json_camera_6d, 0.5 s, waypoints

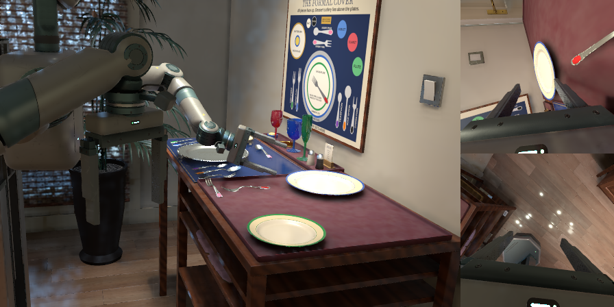R -180 91 841, -4 97 26, -65 17 -74, 128. L 164 19 1649, 94 34 -3, -32 91 28, 91. Base. Camera 532, 4 -97 -26
{"right": {"position": [-0.180, 0.091, 0.841], "rotation": [0.762, 0.198, -0.617, -0.647, 0.170, -0.744], "gripper": 0.128}, "left": {"position": [0.164, 0.019, 1.649], "rotation": [-0.124, 0.252, -0.960, -0.321, 0.905, 0.279], "gripper": 0.091}, "base": [0.000, 0.000, 0.000]}

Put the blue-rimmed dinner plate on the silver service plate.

{"right": {"position": [-0.180, 0.091, 0.841], "rotation": [0.762, 0.198, -0.617, -0.647, 0.170, -0.744], "gripper": 0.128}, "left": {"position": [0.176, 0.042, 1.655], "rotation": [-0.124, 0.252, -0.960, -0.320, 0.905, 0.280], "gripper": 0.091}, "base": [0.000, 0.000, 0.000]}
